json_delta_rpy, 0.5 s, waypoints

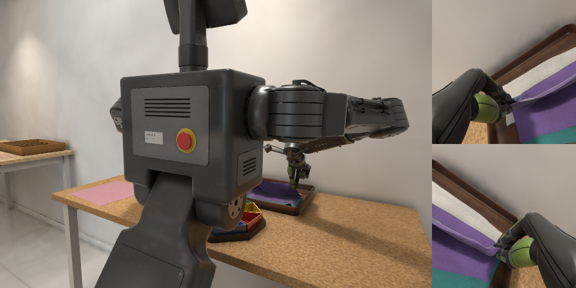R 573 -89 75, 15 7 -99, 99 1 15, 0, tips 14 38 125, 24 48 125, 6 46 125, -10 43 56, -22 42 51. L 572 116 76, 19 -8 -98, -98 1 -19, 0, tips 15 -41 125, 25 -49 125, 6 -48 126, -11 -43 56, -22 -42 51. Base. Camera -444 -347 386, 84 52 -14, 53 -85 1

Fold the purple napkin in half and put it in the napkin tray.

{"right": {"position": {"x": 20.6, "y": -0.3, "z": 33.0}, "rotation": {"roll": 0.0, "pitch": 1.1, "yaw": -0.1}, "thumb": {"thumb_x": 5.8, "thumb_y": 38.7, "thumb_z": -20.2}, "index": {"index_x": -7.1, "index_y": -17.9, "index_z": -9.2}, "middle": {"middle_x": -2.3, "middle_y": -16.7, "middle_z": -11.3}, "ring": {"ring_x": -0.1, "ring_y": 0.3, "ring_z": -0.1}, "little": {"little_x": 0.4, "little_y": 0.0, "little_z": 0.0}}, "left": {"position": {"x": 20.5, "y": 0.2, "z": 32.5}, "rotation": {"roll": 0.0, "pitch": 1.1, "yaw": 0.0}, "thumb": {"thumb_x": 5.3, "thumb_y": -37.0, "thumb_z": -20.0}, "index": {"index_x": -7.8, "index_y": 18.0, "index_z": -9.0}, "middle": {"middle_x": -2.0, "middle_y": 18.0, "middle_z": -11.9}, "ring": {"ring_x": -0.2, "ring_y": -0.2, "ring_z": -0.3}, "little": {"little_x": 0.4, "little_y": 0.0, "little_z": 0.0}}, "base": {"forward": 0.1, "left": -0.1, "turn_left": 0.0}}
